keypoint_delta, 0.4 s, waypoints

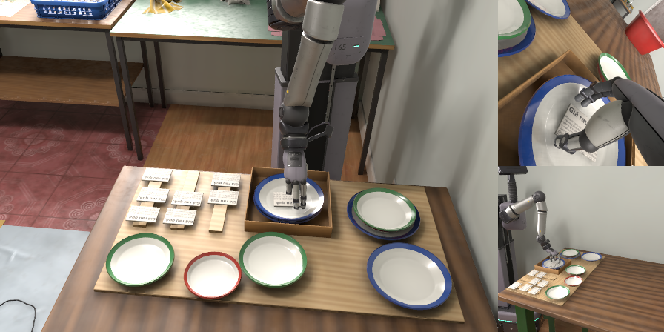R 129 753 830, 9 100 -1, -10 0 -100, 54, tips 12 6 105, 20 71 106, 5 74 106, -8 34 52. Base. Camera 796, 0 62 78, 100 -1 0

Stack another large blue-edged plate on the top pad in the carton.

R518467475486503442508493506t500517500i500482500m500480500r500500503 B500500500
